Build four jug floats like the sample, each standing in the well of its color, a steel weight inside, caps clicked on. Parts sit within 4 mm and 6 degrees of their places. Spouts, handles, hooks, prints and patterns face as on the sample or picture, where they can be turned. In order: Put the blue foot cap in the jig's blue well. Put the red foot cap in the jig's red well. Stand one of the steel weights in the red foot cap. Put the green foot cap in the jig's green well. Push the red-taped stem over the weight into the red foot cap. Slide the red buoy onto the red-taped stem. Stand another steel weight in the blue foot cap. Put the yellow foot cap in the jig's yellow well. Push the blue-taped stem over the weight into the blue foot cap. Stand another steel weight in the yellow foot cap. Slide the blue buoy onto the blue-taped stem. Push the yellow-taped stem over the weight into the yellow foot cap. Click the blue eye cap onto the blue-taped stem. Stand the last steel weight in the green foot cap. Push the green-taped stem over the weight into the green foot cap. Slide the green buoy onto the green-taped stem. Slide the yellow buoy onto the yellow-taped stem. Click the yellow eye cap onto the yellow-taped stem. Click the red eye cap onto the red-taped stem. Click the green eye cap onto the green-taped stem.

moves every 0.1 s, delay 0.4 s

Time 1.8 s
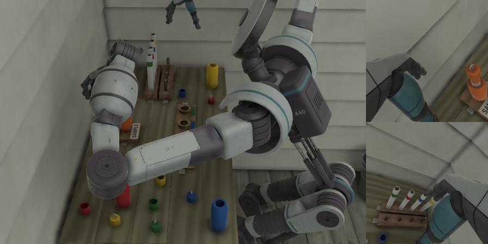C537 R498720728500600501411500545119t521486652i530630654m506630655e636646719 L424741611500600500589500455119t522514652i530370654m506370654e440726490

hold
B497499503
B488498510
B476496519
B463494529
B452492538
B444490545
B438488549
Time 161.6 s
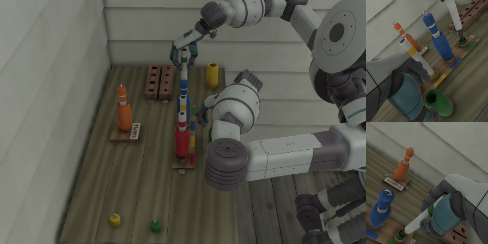C537 R498747680499600501400499505016t521540653i534575655m509576654e622707740 L529772610500600500592500461069t521487653i534398655m509398655e523714486

R500524500t504523492m499490495
R500522500
R500518500
R501514500
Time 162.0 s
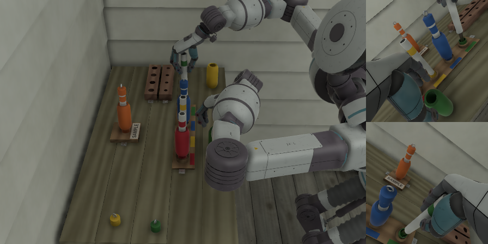C537 R498752680499600501400499505016t521540653i534575655m509576654e622708740 L529772609500600500592500461069t521487653i534398655m509398655e523714486

R501511500
R501513502499500501500
R501515503498500501500
R501516503
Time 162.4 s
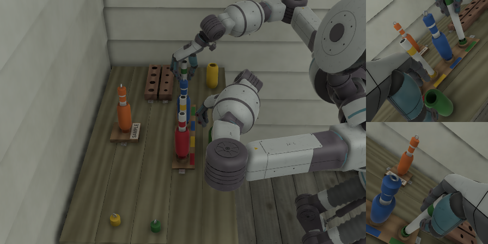C537 R498762680500600501400500505016t521539653i534575655m509576654e623710740 L529772609500600500592500461069t521487653i534398655m509398655e523714486

R501514501
R500513499500500501500
R500511499
R500511501
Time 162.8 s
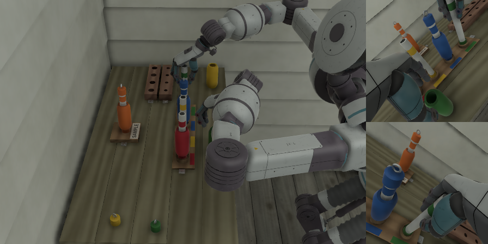C537 R499767680499600500400499505016t521539653i534575655m509576654e624711741 L529772609500600500592500461069t521487653i534398655m509398655e523714486

R500511502
hold
hold
R500514501
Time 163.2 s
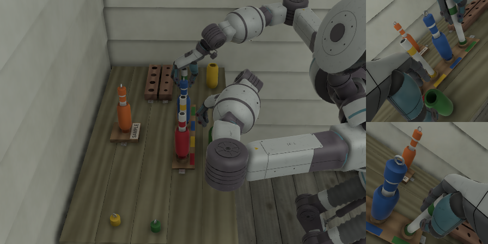C537 R499771680497600499400497505016t521539653i534575655m509576653e625712741 L529772609500600500592500461069t521487653i534398655m509398655e523714486

R500518501
R500524501e498507501
R500529502
R500533502
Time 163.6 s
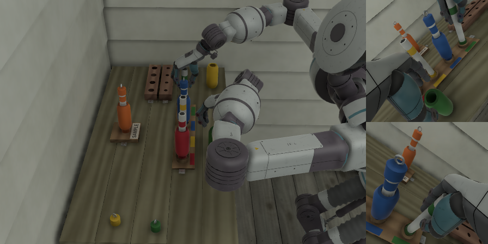C537 R499771680497600499400497505016t521539653i534575655m509576653e625712741 L529772609500600500592500461069t521487653i534398655m509398655e523715486

R500535503
R500535503
hold
hold
